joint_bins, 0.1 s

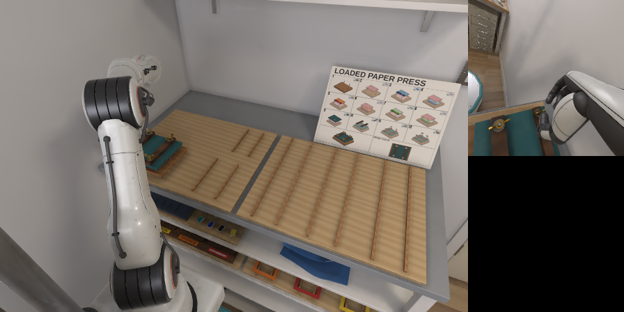R joints -35 28 82 9 98 -142, 439 425 110, -1 3 -100, -73 68 3, 14, tips 24 41 154, 24 92 156, 9 61 105, -14 57 93, -30 56 84. Torso joints 444. Base. Camera -103 -316 742, 66 36 -66, 44 -90 -5

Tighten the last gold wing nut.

128 129 130 130 125 127 27 128 128 128 128 128 128 128 128 128 128 128 128 128 128 128 128 128 128 128
